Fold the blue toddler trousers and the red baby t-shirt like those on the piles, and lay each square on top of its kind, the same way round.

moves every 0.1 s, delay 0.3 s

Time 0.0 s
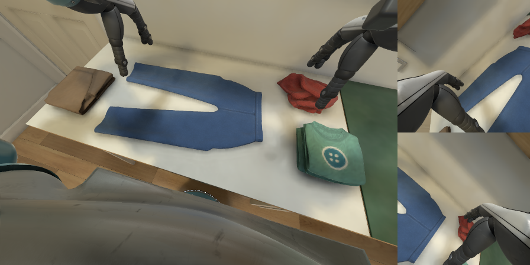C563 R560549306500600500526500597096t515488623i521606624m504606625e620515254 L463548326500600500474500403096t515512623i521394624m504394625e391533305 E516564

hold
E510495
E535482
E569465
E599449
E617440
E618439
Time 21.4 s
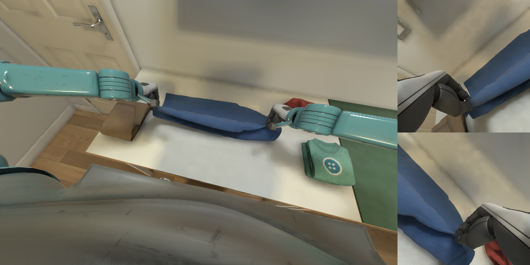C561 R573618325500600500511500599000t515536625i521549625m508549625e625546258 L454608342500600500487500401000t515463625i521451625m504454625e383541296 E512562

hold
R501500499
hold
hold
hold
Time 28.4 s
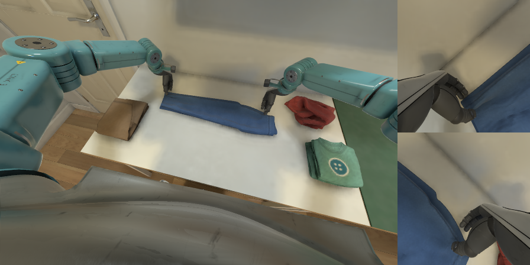C561 R578626351490591461522541589037t515521624i521573625m504573625e602547283 L459625381496595469488469406036t515479625i521428626m504427625e417546317 E512562

Re510510501 Le491510503
Re509510501 L500500500e491510503
Re509510502 Le492510504
R500500500e508510502 Le492511504
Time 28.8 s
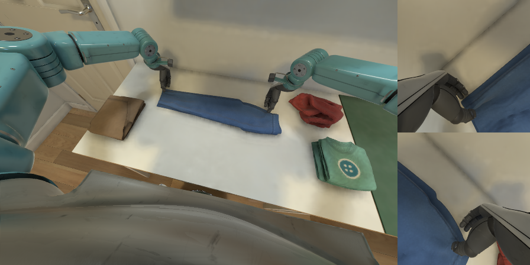C561 R577617347490591461522541589037t515521624i521573625m504573625e606542280 L458616377496595470488469406036t515479625i521428626m504427625e412542315 E512562

Re507509502 L500501500e494510503
R500500500e505508501 Le495508502
Re503506501 Le497506502
R500501500e502505501 L500501500e498504501
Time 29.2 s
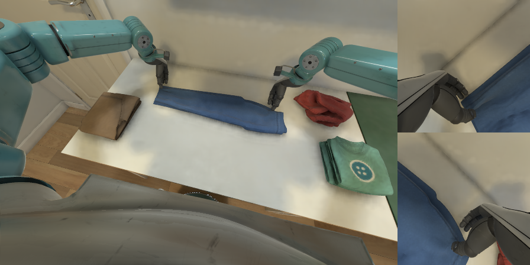C561 R576608343490591461522541589037t515521624i521573625m504573625e609537277 L458607373496595469488469406036t515479625i521428626m504427625e407537313 E512562

Le499503501
hold
hold
Rt500499500i500501500m500501500 L500500500
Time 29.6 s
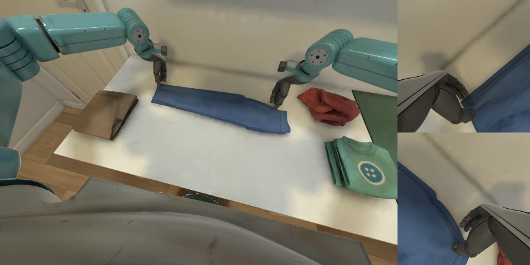C561 R576603341490591461522541589037t515521624i521573625m504573625e610535275 L457603371496595469488469406036t515479625i521428626m504427625e405535311 E512562

R500499499501497499500t500493500i500507500m500506500 L500498499501503500500t500505500i500495500m500495500
R500496498502493499500t500492500i500508500m500507500 L500496498502507500500t500508500i500492500m500492500
R499494498503491499500t500494500 L500495498503509499500
R500494498504491499500 L500495498503509499500
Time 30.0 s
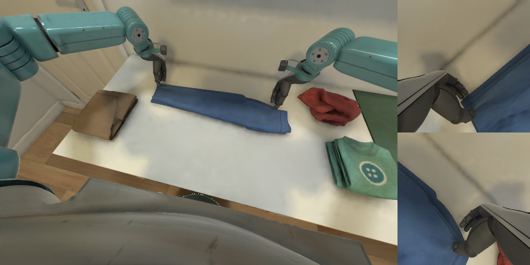C561 R576603341490591461522541589037t515521624i521573625m504573625e611535275 L457602371496595469488469406036t515479625i521428626m504427625e405535311 E512562

R500494497504491500500 L499495498503510499500
R500493497504490500500 L500494497503510499500
R500493497504489500500 L500493497503511499500
R500493496504489500500 L500493497503512499500
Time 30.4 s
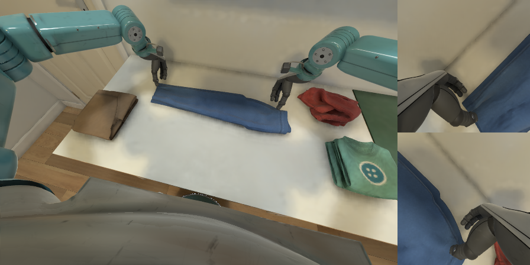C561 R576601340495593464513536592051t515514624i521580625m504580625e612534273 L457600370494596474477473407051t515486625i521420626m504420625e402535310 E512562

R500494495504488500500 L500494497503512498500
R500494495504487500500 L499495496503513498500
R500494495504487500500 L499496496503514498500
R500495495505486501500e508497489 L499496496503515498500
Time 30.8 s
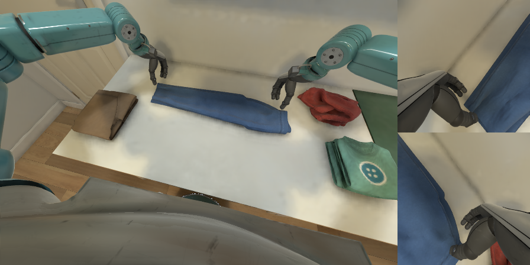C561 R576598339501595469498531595052t515513624i521581625m504580625e616534270 L457597369491597479462478410052t515487625i521420626m504419625e399534308 E512562

R501497494505485501500 L499497496503515498500
R501498493505484502500 L499498496503516497500
R501500492505484502500 L500500495503516497500
R501500492505484502500 L499500495503517497500
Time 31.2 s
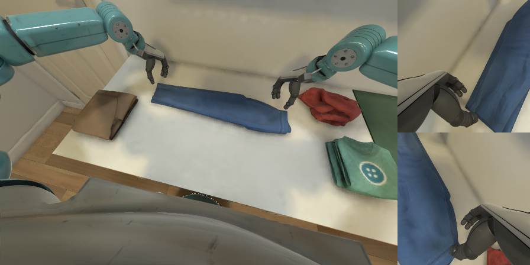C561 R576595337506597476479524595052t515513624i521581625m504580625e619533265 L456595368490599486444483419052t515487625i521420626m504419625e395535305 E512562

R501500491504483503500 L499500494503517497500e494501496
R501500491504483503500 L499501494502517497500
R502500490504483503500 L499501494502517497500
R502500490504483503500 L499500494501518497500
